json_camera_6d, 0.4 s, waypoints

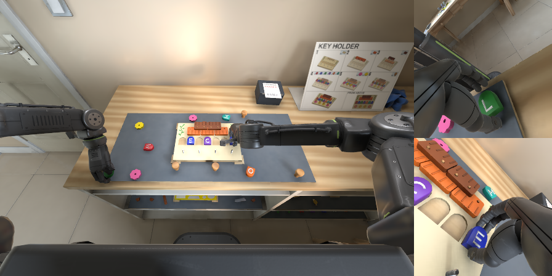R 110 8 646, 0 54 84, -4 -84 54, 31, tips 13 19 104, 21 62 105, 6 62 105, -9 36 47, -18 35 43. L -370 125 577, 0 59 81, -20 -79 58, 50, tips 12 -8 105, 20 -71 105, 5 -71 105, -8 -34 56, -18 -33 50. Base. Head 0 54. Camera 566, 0 -59 -81
{"right": {"position": [0.110, 0.008, 0.646], "rotation": [-0.999, 0.034, -0.024, -0.042, -0.839, 0.543], "gripper": 0.031, "thumb": [0.013, 0.019, 0.104], "index": [0.021, 0.062, 0.105], "middle": [0.006, 0.062, 0.105], "ring": [-0.009, 0.036, 0.047], "little": [-0.018, 0.035, 0.043]}, "left": {"position": [-0.370, 0.125, 0.577], "rotation": [-0.979, 0.164, -0.117, -0.201, -0.788, 0.582], "gripper": 0.050, "thumb": [0.012, -0.008, 0.105], "index": [0.020, -0.071, 0.105], "middle": [0.005, -0.071, 0.105], "ring": [-0.008, -0.034, 0.056], "little": [-0.018, -0.033, 0.050]}, "base": [0.000, 0.000, 0.000], "head": [0.001, 0.941]}

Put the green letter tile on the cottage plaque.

{"right": {"position": [0.111, 0.008, 0.646], "rotation": [-0.999, 0.043, -0.030, -0.052, -0.838, 0.543], "gripper": 0.033, "thumb": [0.013, 0.018, 0.104], "index": [0.020, 0.063, 0.105], "middle": [0.006, 0.063, 0.105], "ring": [-0.008, 0.035, 0.047], "little": [-0.018, 0.035, 0.043]}, "left": {"position": [-0.367, 0.126, 0.578], "rotation": [-0.979, 0.161, -0.122, -0.201, -0.794, 0.574], "gripper": 0.018, "thumb": [0.012, -0.019, 0.105], "index": [0.020, -0.059, 0.105], "middle": [0.005, -0.059, 0.106], "ring": [-0.008, -0.034, 0.055], "little": [-0.018, -0.033, 0.050]}, "base": [0.000, 0.000, 0.000], "head": [0.002, 0.941]}
